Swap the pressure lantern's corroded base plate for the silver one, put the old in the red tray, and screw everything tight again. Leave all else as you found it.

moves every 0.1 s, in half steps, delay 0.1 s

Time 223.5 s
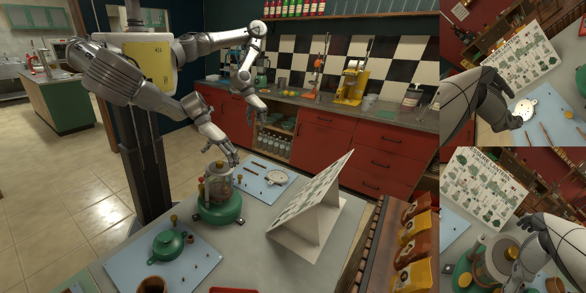C529 R500611425501600498574497433104t506469622i525632621m507632622r489633618e438523373 L543599480500600500426500567025t514478634i516420635m507453580r489457571e548501569

R495538496e498530504
R497518500e501514504
R497504502e501502502
hold
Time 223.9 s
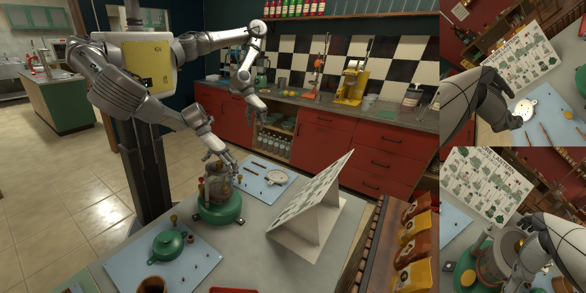C529 R500620425502600498574497433104t506469622i525632621m507632622r489633618e439531375 L543599480500600500426500567025t514478634i516420635m507453580r489457571e548501569

hold
hold
hold
R496498498
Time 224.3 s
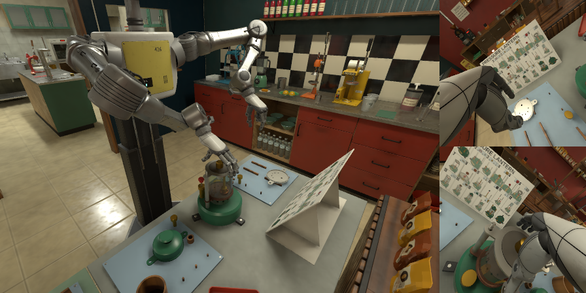C529 R500620425502600498574497433104t506469622i525632621m507632622r489633618e439530375 L543599480500600500426500567025t514478634i516420635m507453580r489457571e548501569

R496498498
hold
hold
Rt500502502i501498502m500498502r499498502
Rt501508505i502498502r499494503
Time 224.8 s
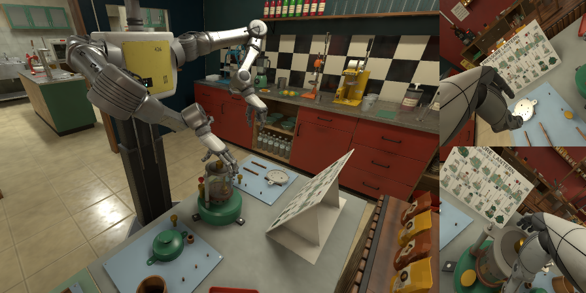C529 R500620425502600498574497433104t506469622i525632621m507632622r489633618e438530374 L543599480500600500426500567025t514478634i516420635m507453580r489457571e548501569

Rt500505503i503494503m501496502
Rt501506504i504497502m502498502r498494503
Rt502514507i503494503m501494502r497494502
Ri503494502m498494502r497494502
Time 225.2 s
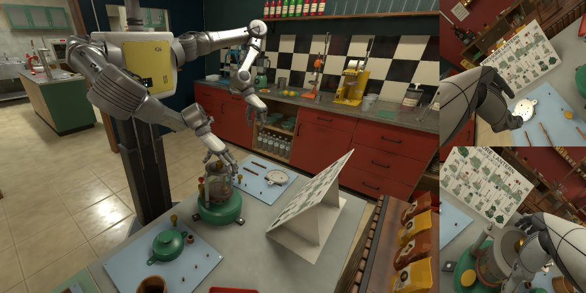C529 R500620425502600498574497433104t507477628i529627624m508629625r487626622e438530374 L543599480500600500426500567025t514478634i516420635m507453580r489457571e548501569

Rt502514505i503494502m496494501r497494502
Rt502514504i502494502m497494501r497494502
Rt502515504i500494502m500498502r497494502
Rt502515503i499494502r497494502
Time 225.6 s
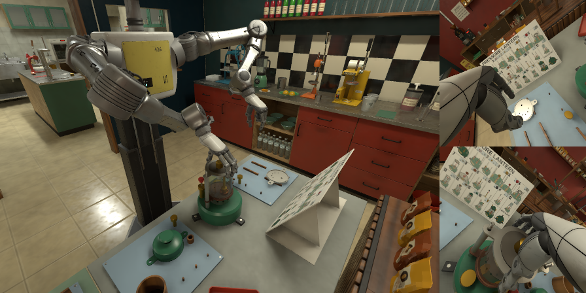C529 R500620424502600498574497433104t509493634i532619627m505624626r483619624e438530374 L543599480500600500426500567025t514478634i516420635m507453580r489457571e548501569

Rt502515503i499494502r497494502
Rm501497501r497494502
Rt501511502r498494502
R496496498i499494502m500496501r498494502
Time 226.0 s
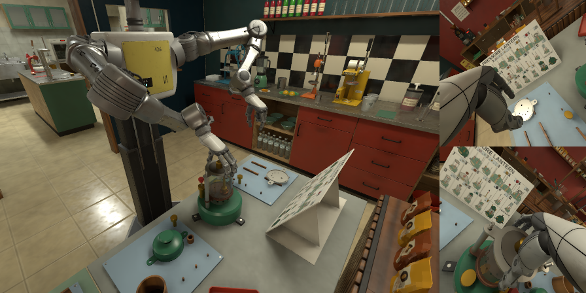C529 R500620425502600498574497433104t510496635i533618628m506625627r478618625e438530374 L543599480500600500426500567025t514478634i516420635m507453580r489457571e548501569

R496482498r500494501
R497466500
R497454500
R497452500e498466494
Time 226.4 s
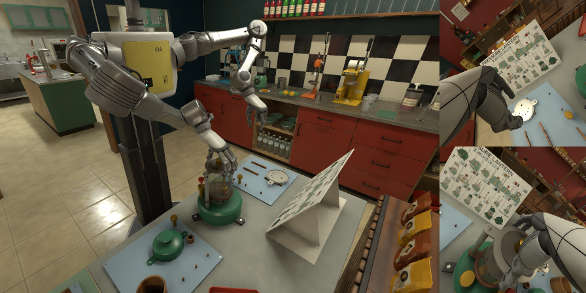C529 R500615424502600498574497433104t510496634i533618628m506625627r476616625e438528374 L543599480500600500426500567025t514478634i516420635m507453580r489457571e548501569

R496452501e499464496
R496450501e500460497
R497444500e496454495
R495440494e492454493 Le501500494
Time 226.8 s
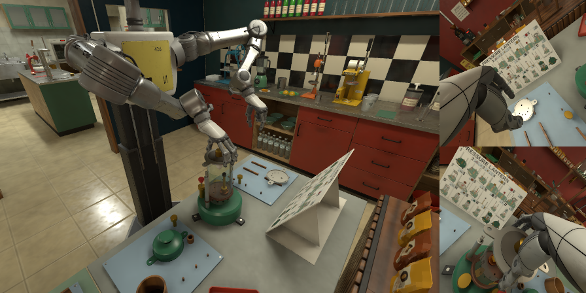C529 R499605424502600498574497433104t510496635i533618628m506625627r476616625e437521373 L543599480500600500426500567025t514478634i516420635m507453580r489457571e548501569

R482442471e466452476
R465450441e435452459
R454466417e413466453
R448484406e401480453
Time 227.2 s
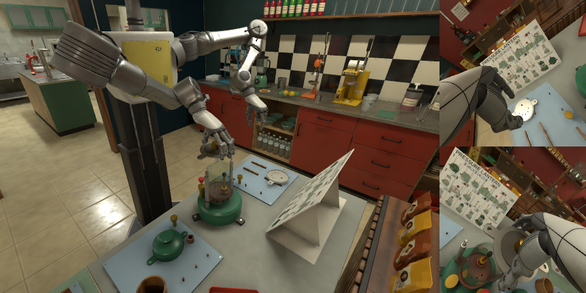C529 R495594416502600498574497433104t510496635i533618628m506625627r476616625e430510367 L543599480500600500426500567025t514478634i516420635m507453580r489457571e548501569

R447502405e401488460
R449516408e404500468
R452530411e412508474
R452542415e420518481
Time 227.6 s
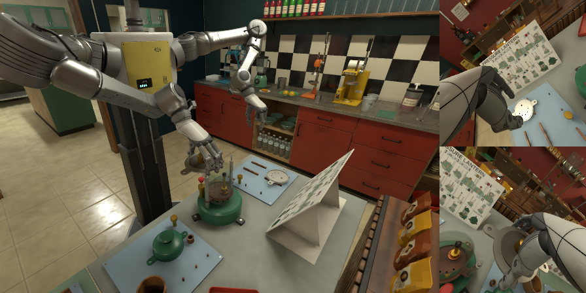C529 R484596395502600498574497433104t510496635i533618628m506625627r476616625e407508358 L543599480500600500426500567025t514478634i516420635m507453580r489457571e548501569

R452546415e423524486
R452548415e430522491
R454548414e434518493
R454548417e438518495
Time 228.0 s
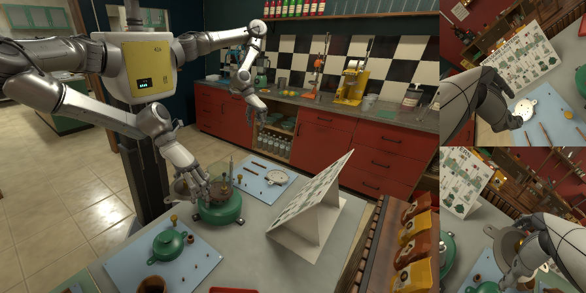C529 R474607376502600498574497433104t510496635i533618628m506625627r476616625e390511354 L543599480500600500426500567025t514478634i516420635m507453580r489457571e548501569

R455546419e445518497
R454548417e449522499
R454548417e456522501
R455548419e463526501
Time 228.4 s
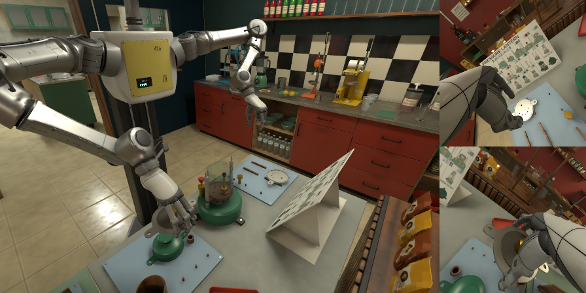C529 R464618357502600498575498433104t510496635i533618628m506625627r476616625e377515354 L543599480500600500426500567025t514478634i516420635m507453580r489457571e548501569

R455546416e467528503
R457546417e472528504
R460556425e482542503
R465568438e491556505
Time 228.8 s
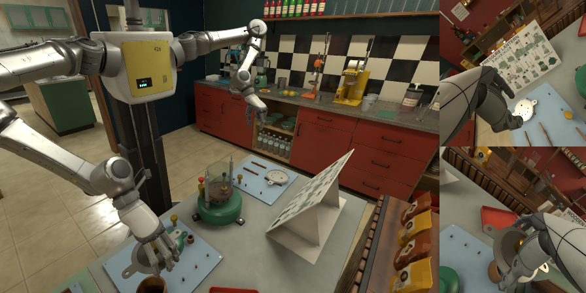C529 R455630338502600498575498433104t510496635i533618628m506625627r476616625e369521354 L543599480500600500426500567025t514478634i516420635m507453580r489457571e548501569

R479582463e505572506
R492590486e513586510
R500580500e519578511
R501560504e514562512
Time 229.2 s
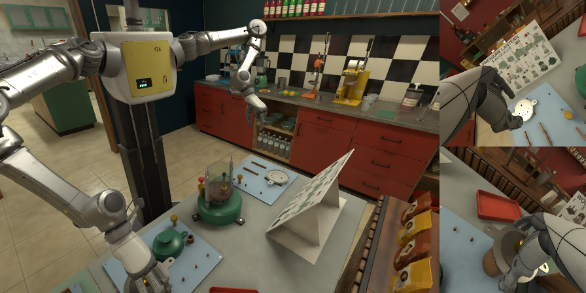C529 R451649331501600499575498433104t510496635i533618628m506625627r476616625e368535356 L543599480500600500426500567025t514478634i516420635m507453580r489457571e548501569

R502538506
R501522504
R500508503
hold
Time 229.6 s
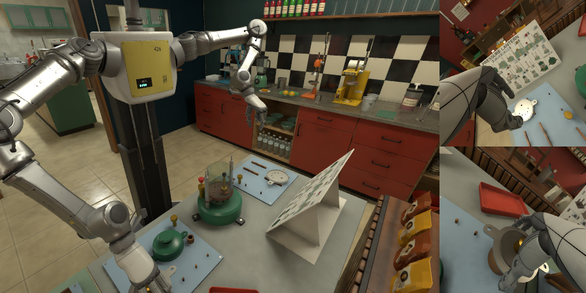C529 R451657331502600498574497433104t510496634i533618628m506624627r476616625e370545358 L543599480500600500426500567025t514478634i516420635m507453580r489457571e548501569

hold
Rt501508502i499496502m500498501r501497501
Rt500503500i500499500m500499500r500499500
Rt500501500i500500499m500501500r500501500
Rt500500499i500501499m500501499r500501499
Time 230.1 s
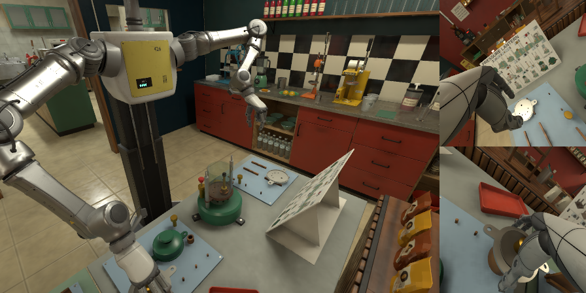C529 R451657331502600498574497433104t509495634i533618628m506625627r476616625e369545358 L543599480500600500426500567025t514478634i516420635m507453580r489457571e548501569

Ri500501499m500501499r500501499
Rt500499499i500502499m500501498r500501499
R498496501t500497498i500504497m500503497r500503498
R498492501t499489495i498511494m500507495r503511495
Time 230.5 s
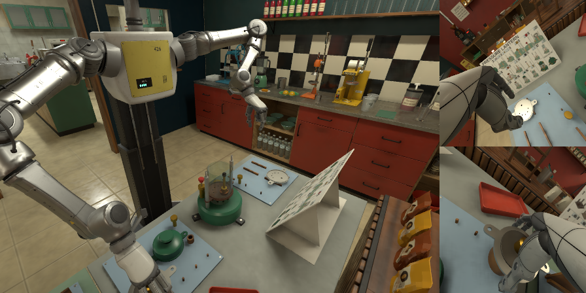C529 R451657331502600498574497433104t509494633i533620626m506626626r476618623e369545358 L543599480500600500426500567025t514478634i516420635m507453580r489457571e548501569

R498476501t497479492i495516490m500510493r506515492
R498454501t497480493i494514492m500507495r509515493
R498428501i495508495m500503498r508509496
R502410506t499493496i497503499m500499501r506504499e499424486
